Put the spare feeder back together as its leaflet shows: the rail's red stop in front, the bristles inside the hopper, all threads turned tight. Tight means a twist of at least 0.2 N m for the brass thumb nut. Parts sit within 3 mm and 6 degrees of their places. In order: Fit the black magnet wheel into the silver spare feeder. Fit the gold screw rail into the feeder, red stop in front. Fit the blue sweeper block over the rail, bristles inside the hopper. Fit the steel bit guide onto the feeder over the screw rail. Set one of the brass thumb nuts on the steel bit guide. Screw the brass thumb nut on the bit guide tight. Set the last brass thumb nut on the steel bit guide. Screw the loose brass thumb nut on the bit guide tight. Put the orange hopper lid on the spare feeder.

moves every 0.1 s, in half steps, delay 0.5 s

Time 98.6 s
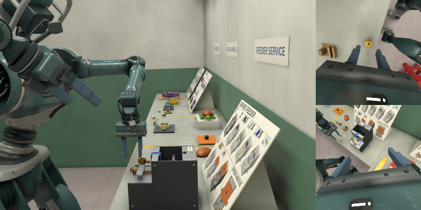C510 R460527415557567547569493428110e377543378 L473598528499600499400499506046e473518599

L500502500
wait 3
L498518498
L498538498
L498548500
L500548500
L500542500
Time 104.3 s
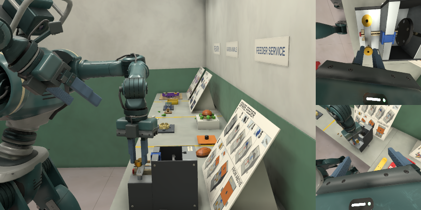C510 R460527415557568547569493428110e377543377 L484580464499600498595501469025e478515538

L500512494
L500510494
L500508496
L500508498
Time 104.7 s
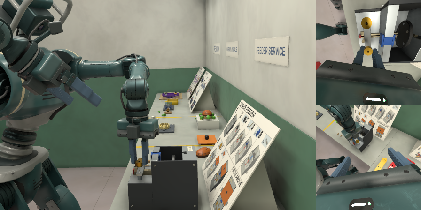C510 R460527415557568547569493428110e378543377 L485582465498600499595502469025e478516539

L500510498
hold
hold
L500508500500546500500
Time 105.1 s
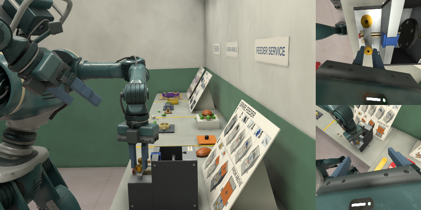C510 R460527415557568547569493428110e378543377 L484584464498600500595502469023e478518538

L500504502498590500500
L500504502498612500500
L502504500500614500500
L502504500500614500500
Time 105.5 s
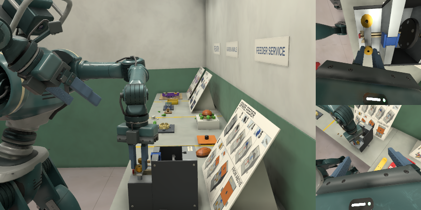C510 R460527415557567547569493428110e377543377 L484584464498600500595501469023e478518537

L502504500500616500500
L502504500500616500500
L502504498500616500500
L502504498500616500500
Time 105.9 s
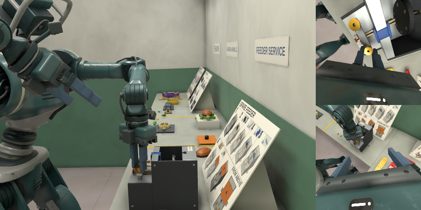C510 R460527415557567547569493428110e377543377 L484584464499600499569500427023e478518538

L502504498500614500500
L502504498498614500500
L500504496498614500500
L500504496498614500500
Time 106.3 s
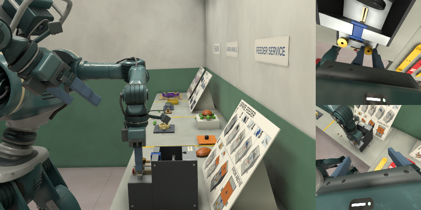C510 R460527415557567547569493428110e378543377 L484584464498600499484499401023e478519538

L500504496498616500500
L500504496498616500500
L498504496500616500500
L498504496500616502500
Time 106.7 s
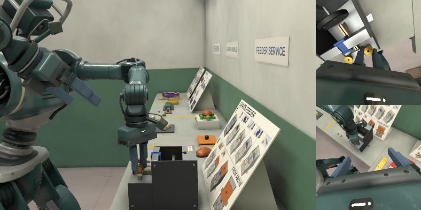C510 R460527415557567547569493428110e378543377 L484584464498600500424498435023e478519538

L498504496498616502500
L498504498498616502500
L496504498498614502500
L496504498498616500500
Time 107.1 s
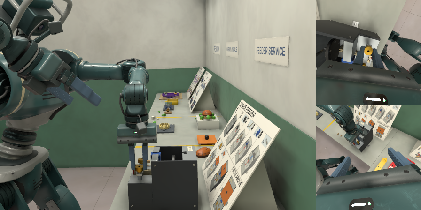C510 R460527415557568547569493428110e378543377 L484584464499600499402499520023e478520538

L496504498500616502500
L496504498500616502500
L496504500500614502500
L496504500500616502500
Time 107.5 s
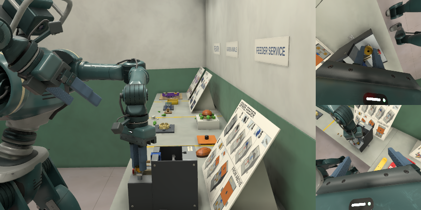C510 R460527415557568547569493428110e378543377 L484585464499600500438500579023e478520538

L496504500500616502500
L498504500500616502500
L498502502500608502500
L498498502500572502500
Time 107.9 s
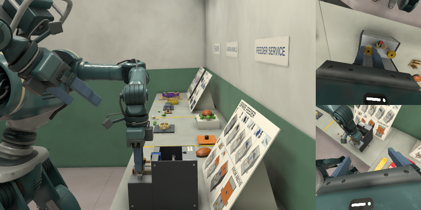C510 R460527415557568547569493428110e378543377 L484585464499600499525501597023e478520538

L498494502
L498492502
hold
L498492502500500500500
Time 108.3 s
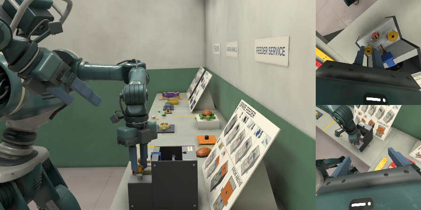C510 R460527415557568547569493428110e377543377 L484585464499600499582501558023e478520538

hold
hold
L498496500500454500510
L500500500500408500509
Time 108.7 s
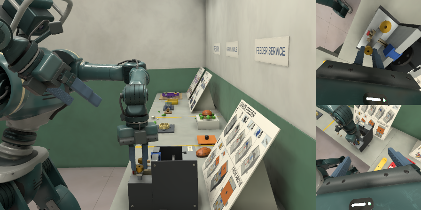C510 R460527415557568547569493428110e377543377 L484585464499600499596502529023e478521539

L500500498500386500500
L500502498500384502500
L500502500500384502500
L500500502500382500500
L500500502502384500500
L500500500500384500500
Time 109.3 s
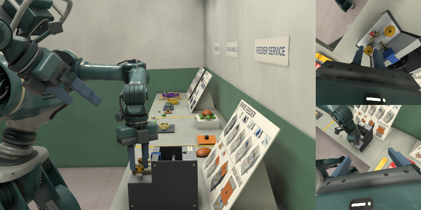C510 R460527415557567547569493428110e378543377 L484584464499600499576502565032e478520538

L500500498500384500500
L500500500500384500500
L500500500500384500500
L500500500500386500500
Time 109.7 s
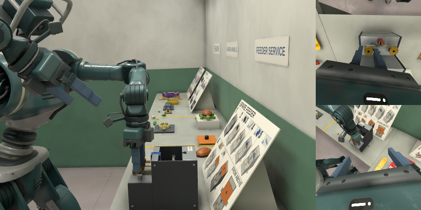C510 R460527415557568547569493428110e377543377 L484585464498600499504501600032e478520538

L500500500500384500500
L500500500500384500500
L500500500502384500500
L500500500502384500500
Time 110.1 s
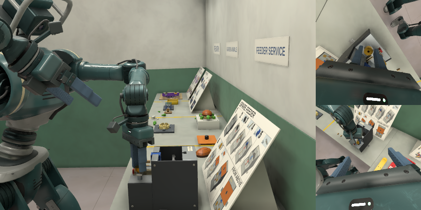C510 R460527415557568547569493428110e377543377 L484585464498600499430499571032e478520538

L500500500500384500500
L500500500500384500500
L500500500500386500500
L500500500500384500500
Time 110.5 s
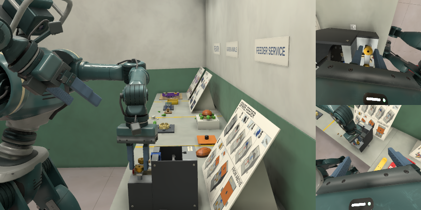C510 R460527415557568547569493428110e377543377 L484585464498600499400498497032e478520538

L500500500500384500500
L500500500502384500500
L500500500502384500500e500488496
L500500500500384500500
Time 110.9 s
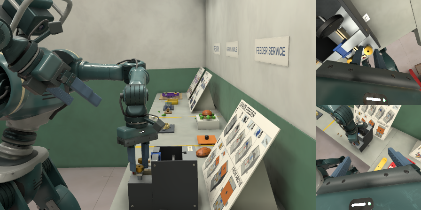C510 R460527415557568547569493428110e378543377 L484585464498600499434498425032e478520538

L500500500500384498500
L500500500500386500500
L500500500500384500500
L500500500500400500485
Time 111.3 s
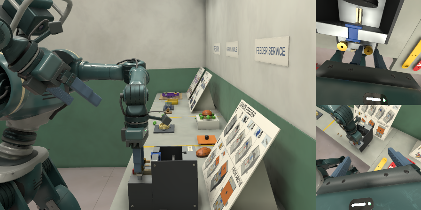C510 R460527415557568547569493428110e378543377 L484585464498600499510500401032e478519538

L500500500500476500500
L500500500500560500500
L500500500500606500500
L500500500500616500500
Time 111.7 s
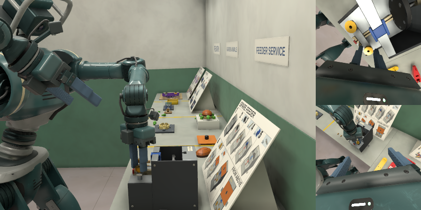C510 R460527415557567547569493428110e378543377 L484585464498600499580501440032e478518538

L500500500500616500500
L500500500500616500500
L500500500500616500500
L500500500500616500500
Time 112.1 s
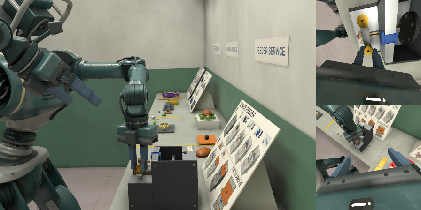C510 R460527415557568547569493428110e378543377 L484585464499600499586501449024e478518538

L500500500500618500500
L500500500500616500500
L500500498500614500500
L500500498500616500500
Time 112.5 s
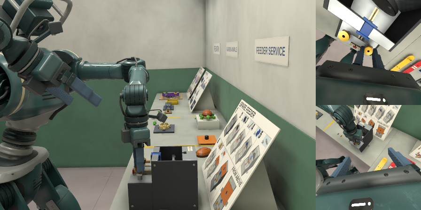C510 R460527415557568547569493428110e378543377 L484585464498600499512499401023e478519538

L500500498500616500500
L500500498500618500500
L500500498500616500500
L500500498500616500500
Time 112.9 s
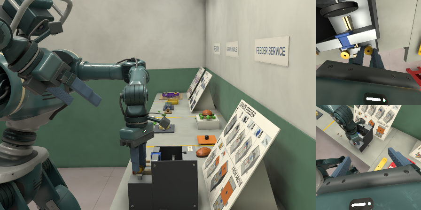C510 R460527415557568547569493428110e378543377 L484585464498600499443498418023e478519538

L500500498500618500500
L498500498500616502500
L498500498500616502500
L498500498500614502500
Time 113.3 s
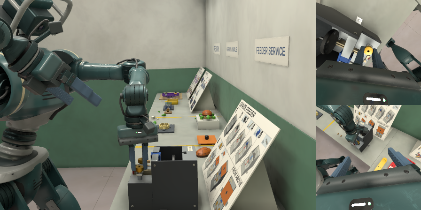C510 R460527415557568547569493428110e378543377 L484585464499600499400499496023e478520538

L498500498500616502500
L498500498500618502500
L498500498500616502500
L498500498500616500500
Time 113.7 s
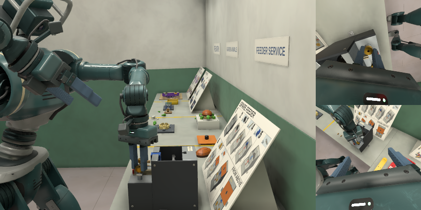C510 R460527415557568547569493428110e378543377 L484585464499600500422499563023e478520538

L498500500500616500500
L498500500500616502500
L498500500500616502500
L498500500500608502500
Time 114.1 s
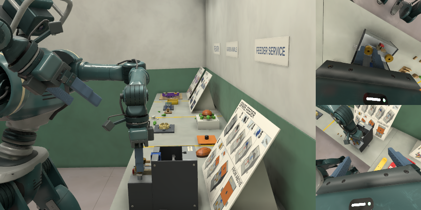C510 R460527415557568547569493428110e378543377 L484585464499600499493500600023e478520538

L498500500500572500500
hold
hold
L498500500500500502500
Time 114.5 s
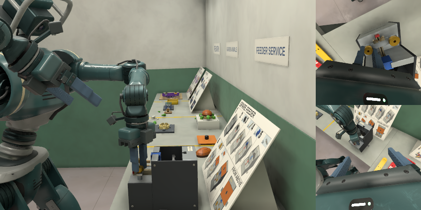C510 R460527415557568547569493428110e378543377 L484585464499600499575501566023e478521538

hold
hold
L498500500500454500510
L498500500500408500509
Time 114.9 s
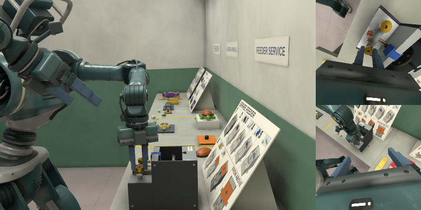C510 R460527415557568547569493428110e378543377 L484585464499600499596501529023e478521538

L498500500500386500500
L502498500500384500500
L502500500500384500500
L500500500500386500500
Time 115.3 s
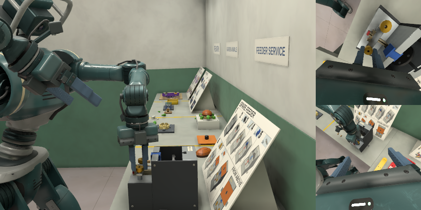C510 R460527415557568547569493428110e378543377 L484585464499600499595502531023e478521538

L500500500500384500500
L500500500500386500500
L500500500500384500500
L500500500500382500500
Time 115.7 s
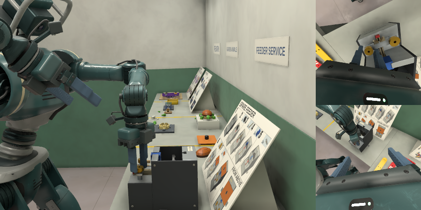C510 R460527415557568547569493428110e378543377 L484585464499600499544501590032e478521538

L500500502500384500500
L502500502500384500500
L502500500500386500500
L500500498500384500500
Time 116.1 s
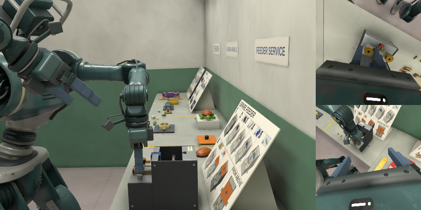C510 R460527415557568547569493428110e378543377 L484585464498600499474500597032e478521538

L498500500500384500500
L500500500500386500500
L500500500502386500500
L500500500502384500500
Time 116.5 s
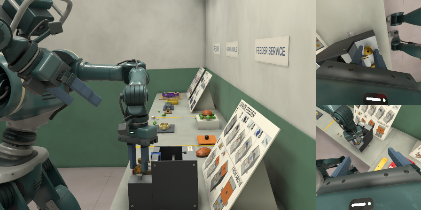C510 R460527415557568547569493428110e378543377 L484585464498600499407499537032e478521538

L500500500500384500500
L500500500500384500500
L500500500500384500500
L500500500502384500500
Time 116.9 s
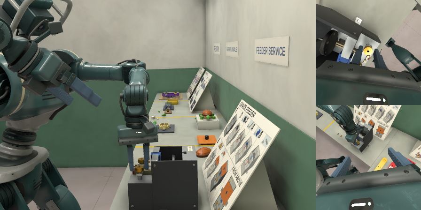C510 R460527415557568547569493428110e378543377 L484585464498600499410498458032e478520538

L500500500502384500500e500488498
L500500500500384500500
L500500500500386498500
L500500500500384500500
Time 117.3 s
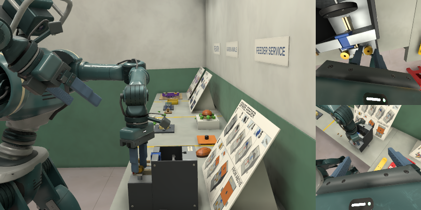C510 R460527415557568547569493428110e378543377 L484585464498600499470498405032e478520538

L500500500500384500500
L500500500500398500485
L500500500500476500500
L500500500500560500500
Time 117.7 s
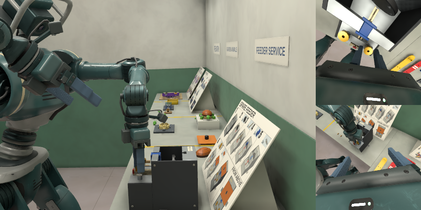C510 R460527415557568547569493428110e378543377 L484585464498600499540500408032e478518538

L500500500500606500500
L500500500500616500500
L500500500500616500500
L500500500500616500500
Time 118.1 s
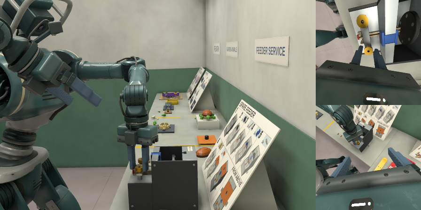C510 R460527415557567547569493428110e378543377 L484585464499600499595501468026e478518538

L500500500500616500500
L500500500500616500500
L500500500500616500500
L500500500500616500500
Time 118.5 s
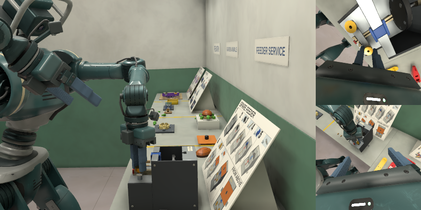C510 R460527415557568547569493428110e378543377 L484585464499600499551500414023e478519538

L500500498500616500500
L500500498500616500500
L500500498500616500500
L500500498500616500500
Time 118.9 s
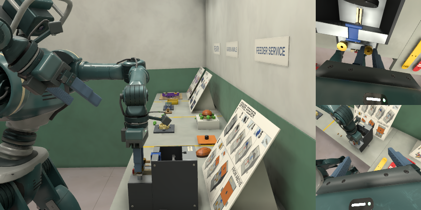C510 R460527415557568547569493428110e378543377 L484585464498600499471499404023e478519538

L500500498500616500500
L500500498500616500500
L500500498500616500500
L498500498500616502500
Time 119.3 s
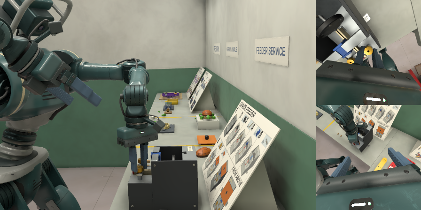C510 R460527415557568547569493428110e378543377 L484585464498600499410498457023e478520538

L498500498500616502500
L498500498498616502500
L498500498498616502500
L498500498500616500500
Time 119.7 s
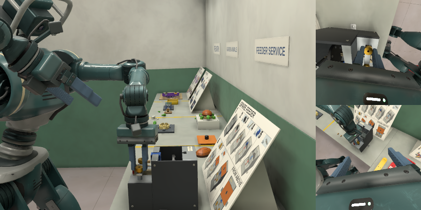C510 R460527415557568547569493428110e378543377 L484585464499600500407499536023e478520538

L498500498500616500500
L498500498500616500500
L498500500500616502500
L498500500500616502500
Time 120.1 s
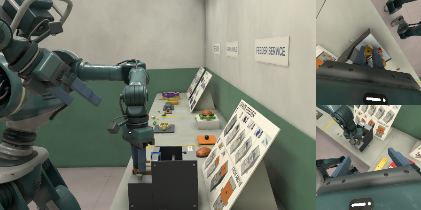C510 R460527415557568547569493428110e378543377 L484585464499600499454500589023e478521538

L498500500500616500500
L498500500500610500500
L498500500500570500500
L498500500500528500500
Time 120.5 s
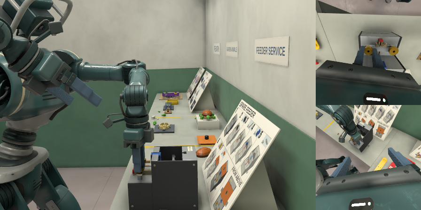C510 R460527415557568547569493428110e378543377 L484585464499600499543501590023e478521538

hold
hold
L498500500500454500510
L498500500500408500509
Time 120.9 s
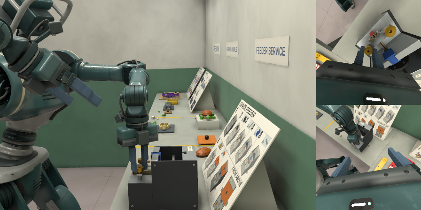C510 R460527415557568547569493428110e378543377 L484585464499600499594501534023e478521538

L500500500500386500500
L502500500500384500500
L502500500500384500500
L500500500500384500500
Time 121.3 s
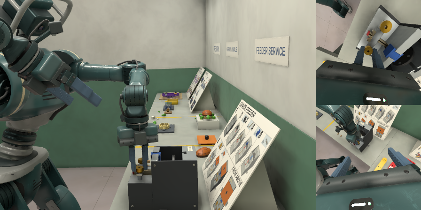C510 R460527415557568547569493428110e378543377 L484585464499600499595501532024e478521538

L500500500500384500500
L500500500500384500500
L500500500500386500500
L500500500500386500500
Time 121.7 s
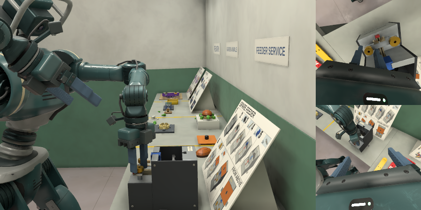C510 R460527415557568547569493428110e378543377 L484585464499600499544501590033e478521538

L500500500500384500500
L502500500500384500500
L502500500500384500500
L500500500500386500500
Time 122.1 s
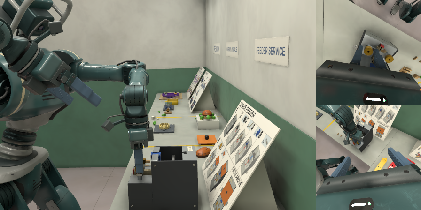C510 R460527415557568547569493428110e378543377 L484585464498600499464500593032e478521538

L500500500500386500500
L500500500500384500500
L500500500500384500500
L500500500502384500500
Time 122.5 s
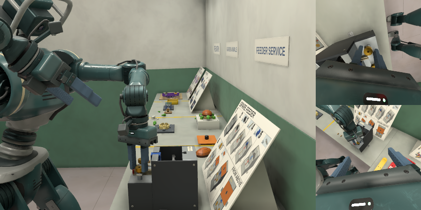C510 R460527415557568547569493428110e378543377 L484585464498600499407499537032e478521538

L500500500502384500500
L500500500500384500500
L500500500500384500500e500490502
L500500502500386500500
